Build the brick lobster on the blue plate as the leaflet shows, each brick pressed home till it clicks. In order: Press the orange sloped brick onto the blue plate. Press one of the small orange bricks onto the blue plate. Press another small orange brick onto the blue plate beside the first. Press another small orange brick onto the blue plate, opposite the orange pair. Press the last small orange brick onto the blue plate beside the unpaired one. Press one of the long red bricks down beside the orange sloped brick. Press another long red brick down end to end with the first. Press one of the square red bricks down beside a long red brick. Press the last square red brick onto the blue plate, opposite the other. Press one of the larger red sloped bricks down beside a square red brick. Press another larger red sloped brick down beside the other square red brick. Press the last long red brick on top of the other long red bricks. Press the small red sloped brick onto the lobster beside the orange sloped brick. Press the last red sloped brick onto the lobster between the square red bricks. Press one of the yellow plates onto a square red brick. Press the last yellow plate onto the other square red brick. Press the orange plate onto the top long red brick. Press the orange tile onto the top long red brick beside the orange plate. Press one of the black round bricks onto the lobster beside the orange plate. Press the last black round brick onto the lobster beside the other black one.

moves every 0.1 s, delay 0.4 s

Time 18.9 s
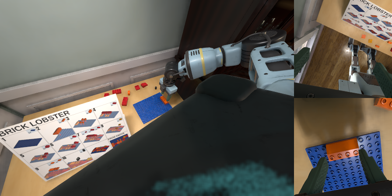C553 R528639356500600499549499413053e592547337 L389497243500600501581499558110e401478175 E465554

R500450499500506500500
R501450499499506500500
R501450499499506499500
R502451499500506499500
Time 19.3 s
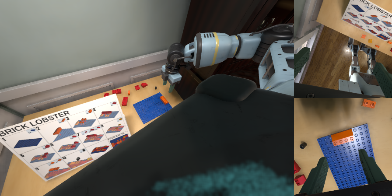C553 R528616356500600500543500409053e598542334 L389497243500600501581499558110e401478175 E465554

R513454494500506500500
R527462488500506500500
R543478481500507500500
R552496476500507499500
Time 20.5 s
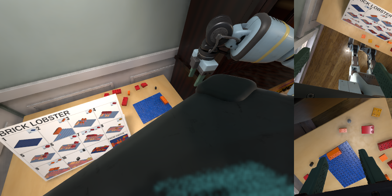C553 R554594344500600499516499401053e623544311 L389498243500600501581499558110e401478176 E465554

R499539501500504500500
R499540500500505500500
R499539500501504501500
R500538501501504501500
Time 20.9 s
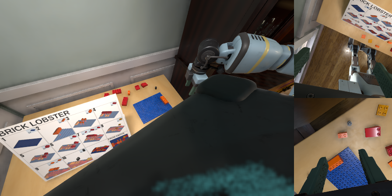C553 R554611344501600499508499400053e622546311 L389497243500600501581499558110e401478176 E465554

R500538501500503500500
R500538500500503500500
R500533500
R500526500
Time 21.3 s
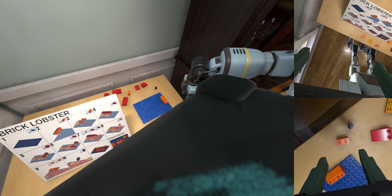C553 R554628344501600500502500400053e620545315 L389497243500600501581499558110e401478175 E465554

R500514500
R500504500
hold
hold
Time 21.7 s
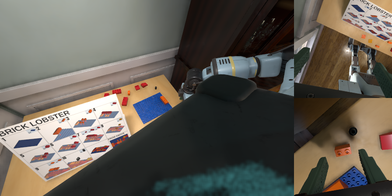C553 R554645344501600499499499400053e614547322 L389497243500600501581499558110e401478175 E465554

R499506500500499500492
R498512499
R499514499500499500500
R500512500
R500508500
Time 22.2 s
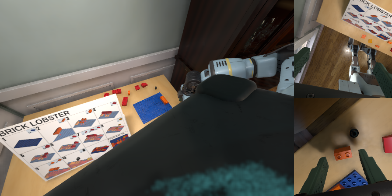C553 R554646344501600500499500400053e613547322 L389497243500600501581499558110e401478175 E465554

R500503500500500500460
R500500501500500500460
R500500501500500500469
hold
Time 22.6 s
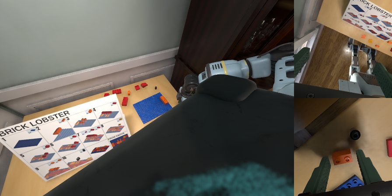C553 R553651344501600500500500400045e611549324 L389497243500600501581499558110e401478175 E465554

R500498499
R500489499
R500477500
R500464500500499500500
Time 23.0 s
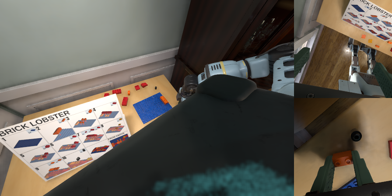C553 R554652344501600500500500400030e610549325 L389497243500600501581499558110e401478176 E465554

R500454500499498501500
R500451499498497501500
R500450499498496501500
R500450499498495501500
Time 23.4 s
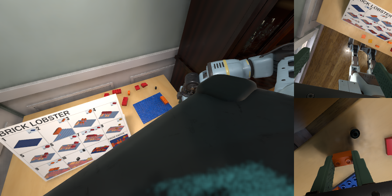C553 R553647344501600500500500400030e613548323 L389497243500600501581499558110e401478175 E465554

R500449499498495501500
R500450499498495501500
R500450499498495501500
R500450499498495502500
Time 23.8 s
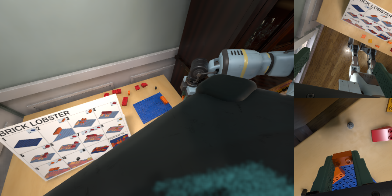C553 R553626344499600498505498400030e620545315 L389497243500600501581499558110e401478176 E465554

R499450500498495502500
R493451501498495501500
R482455504498495501500
R464468510498494501500
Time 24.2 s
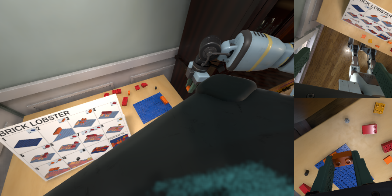C553 R553604344497600495512496401030e623544311 L389497243500600501581499558110e401478176 E465554

R447485515497494502500e460483543
R438495517497494502500e453481543
R437500517498494502500e449482538
R441508516498494502500
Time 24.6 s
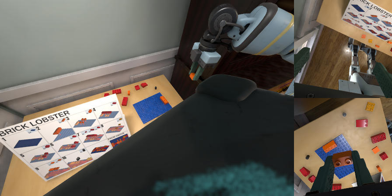C553 R547581345494600492521494402030e616540319 L389497243500600501581499558110e401478176 E465554

R447515514498494502500
R466528510498495502500
R483538505499496502500
R495542502499496502500
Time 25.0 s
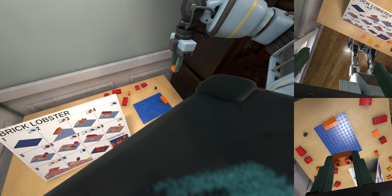C553 R525579351494599488529490405030e601534332 L389498243500600501581499558110e401478175 E465554

R499540500499496501500e497511502
R500539500499497501500e499510501
R500539500499497501500
R500538500498496501500
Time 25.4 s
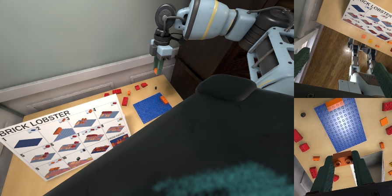C553 R509592355493598484538488408030e586537340 L389498243500600501581499558110e401478175 E465554

R500539500498496501500
R500539500499496501500
R500538500499496501500
R500539500499497501500
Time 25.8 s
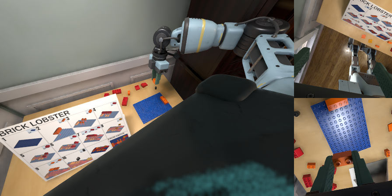C553 R509607355492598482542487410030e585541341 L389498243500600501581499558110e401478176 E465554

R500538500499498501500e491512502
R500539500499498500500
R499537500499498500500
R499533500
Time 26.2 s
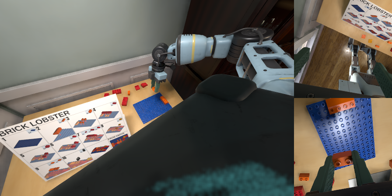C553 R509624355492597479548485414030e582548341 L389497243500600501581499558110e401478175 E465554

R500525501
R500514500
R500505500
R500500500
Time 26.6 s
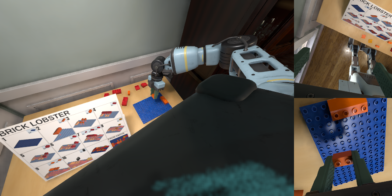C553 R509641355493597476551483416030e577554342 L389498243500600501581499558110e401478175 E465554

hold
hold
hold
hold
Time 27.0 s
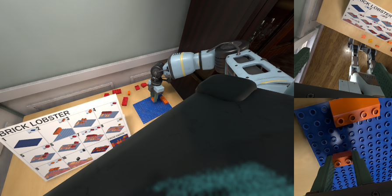C553 R509648355493597477551483416030e576558342 L389498243500600501581499558110e401478175 E465554

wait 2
R500503501
R500507502
R498505500
R497501498
R498500497
R501500496502500500500
R502502496507500498500
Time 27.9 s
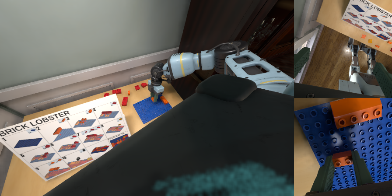C553 R509650355493597476551483416030e575559342 L389498243500600501581499558110e401478175 E465554

R501504498512500496500
R500507498515500494500
R499510499514501494500
R500509499508500497500
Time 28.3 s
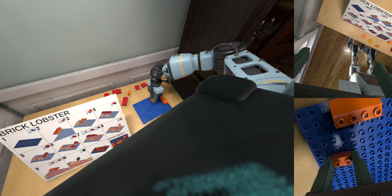C553 R508650354493597478551484415030e575558342 L389498243500600501581499558110e401478175 E465554

Re496500501
R501505499
R501502499500500500500
R501501499
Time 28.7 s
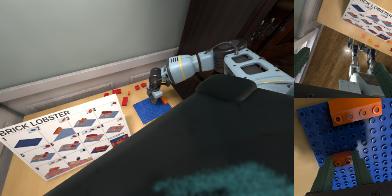C553 R508651354500600498550498413030e574557343 L389498243500600501581499558110e401478176 E465554

hold
hold
R500501500
R500501500500500500512
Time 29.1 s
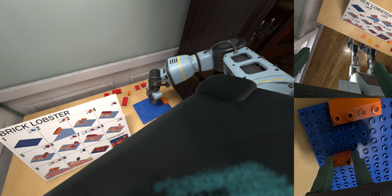C553 R508651353500600500550500414030e573556343 L389498243500600501581499558110e401478176 E465554

hold
hold
hold
R500498501
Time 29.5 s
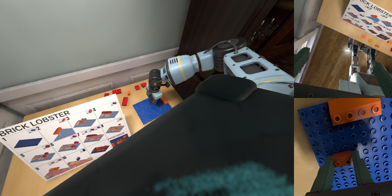C553 R508651353500600500550500414030e573556343 L389498243500600501581499558110e401478176 E465554

R500489500
R499479501500501500511
R492468504500504500500
R482463508500508500500
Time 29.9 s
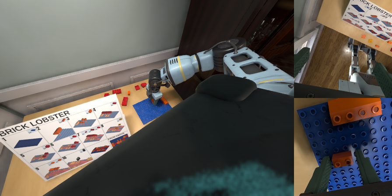C553 R508651353500600500550500414042e573556343 L389498243500600501581499558110e401478175 E465554

R465477515499513500500
R451497521499516500500
R444509524500516499500e439509505
R443512524500516500500e436511500
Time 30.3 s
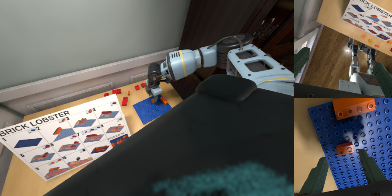C553 R506640355500600500546500411053e575553343 L389498243500600501581499558110e401478176 E465554

R446511523500516500500
R450512522500515500500
R463513516501510500500
R477515510501504501500
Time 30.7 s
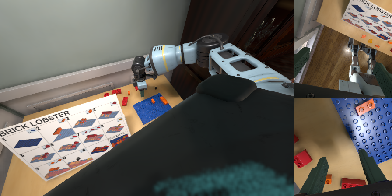C553 R485639363501600500525499403053e557553345 L389498243500600501581499558110e401478175 E465554

R490511506501501501500
hold
hold
hold
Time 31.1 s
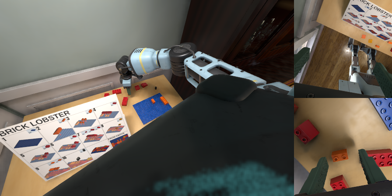C553 R466644371501600499507499400053e532560341 L389498243500600501581499558110e401478175 E465554

R500507501500500500492
R500513502
R500515501
R499513500
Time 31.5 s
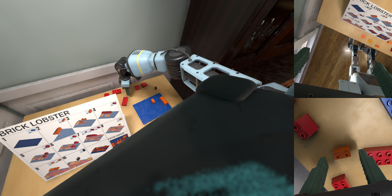C553 R464646372500600500507500400053e528562339 L389498243500600501581499558110e401478176 E465554

R500509500
R500503500500500500460
R500500500500500500460
R500501500500500500469
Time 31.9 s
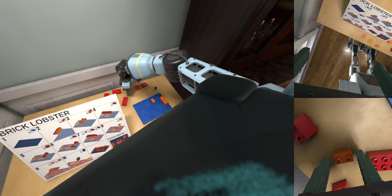C553 R464652373500600500507499400045e525566338 L389498243500600501581499558110e401478175 E465554

hold
R501499499
R503492498501499499500
R508484495501497499500
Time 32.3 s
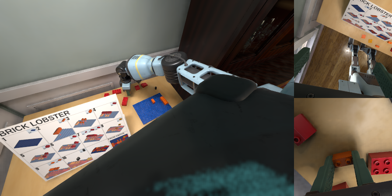C553 R464653373500600500507500400030e525566337 L389498243500600501581499558110e401478176 E465554

R520485488503493498500
R531492479505489496500
R539496474506486495500
R543497471506483494500
R545498469507482494500
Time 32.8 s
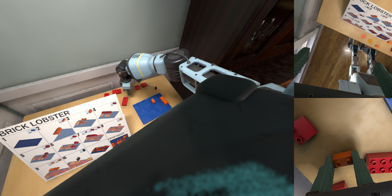C553 R466649372501600501509501400030e529563339 L389498243500600501581499558110e401478175 E465554

R547497468508482495500e537485504
R544499470507484496500
R531504479504490497500
R517507488502496498500
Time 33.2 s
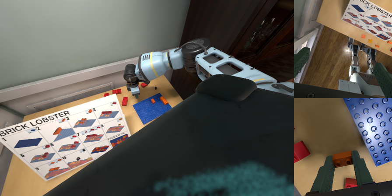C553 R482647361507599510529508405030e546557345 L389498243500600501581499558110e401478175 E465554

R506506495
R501502499
hold
hold
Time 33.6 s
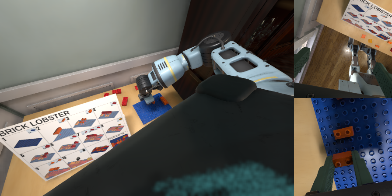C553 R500647349509597522551515415030e561553346 L389497243500600501581499558110e401478176 E465554

R500504500
R500507501500499500500
R502505502
R503501503
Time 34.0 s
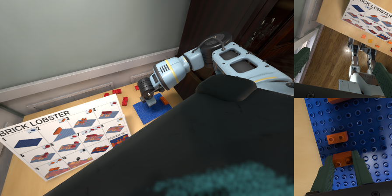C553 R501648348509597523551515415030e561553345 L389497243500600501581499558110e401478175 E465554

R501500503
R499500504499501500500
R499502503493501502500
R500504502488500504500
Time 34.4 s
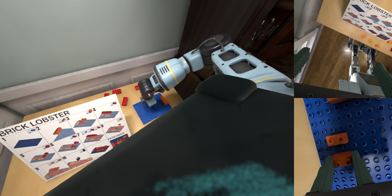C553 R502649349509597523552515416030e561554345 L389497243500600501581499558110e401478175 E465554

R501507502485500505500
R500510501486500505500
R500510501492500504500
R500508501
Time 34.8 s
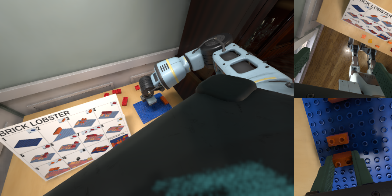C553 R502650350507598516551510414030e562554345 L389498243500600501581499558110e401478176 E465554

R500505500
R500502500
R500501500
hold
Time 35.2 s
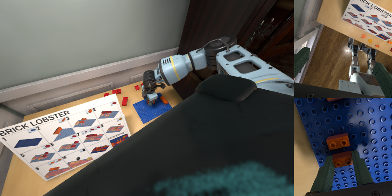C553 R502651351501600499550499414030e566555345 L389498243500600501581499558110e401478176 E465554

hold
R500501500500500500500
hold
hold
